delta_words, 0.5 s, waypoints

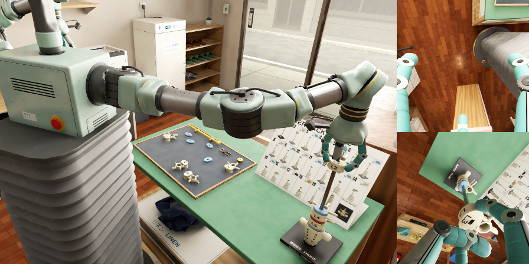R 388 435 613, 5 100 5, 67 -7 74, 44, tips 0 28 102, 29 14 149, -27 12 149. L -578 324 1207, 0 100 0, 94 0 -34, 142, tips 0 82 147, 71 -41 147, -71 -41 147. Base. Camera 778, 2 49 87, 100 -3 0

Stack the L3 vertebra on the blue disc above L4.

R down 30 tipaway 18 tipright 16 close 15t500500499i489497497m511499497 L left 1 tipaway 0 B500500500
